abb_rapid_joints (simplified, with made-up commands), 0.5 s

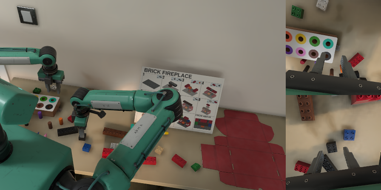R joints 100 15 -110 111 -87 70 -16, 454 19 72, 0 1 -100, -94 -34 0, 50. L joints 92 51 -93 107 90 -88 73, 567 257 128, 0 1 -100, 29 -96 -1, 39. Torso joints 565. Base. Camera -157 -418 1012, 70 20 -68, 37 -92 11
T_ROB_R: MoveAbsJ [99.9,14.8,-110.0,111.2,-87.2,69.7,-15.9], v10, fine, tool0;
T_ROB_R: g_MoveTo 50.5;
T_ROB_L: MoveAbsJ [91.9,50.8,-93.3,106.6,90.1,-88.3,72.5], v10, fine, tool0;
T_ROB_L: g_MoveTo 39.5;
Set_torso [564.5];
Set_base [0.0,0.0,0.0];

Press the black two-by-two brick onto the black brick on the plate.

T_ROB_R: MoveAbsJ [99.3,13.1,-109.7,109.3,-87.0,70.0,-16.3], v30, fine, tool0;
Set_base [0.2,0.1,0.0];
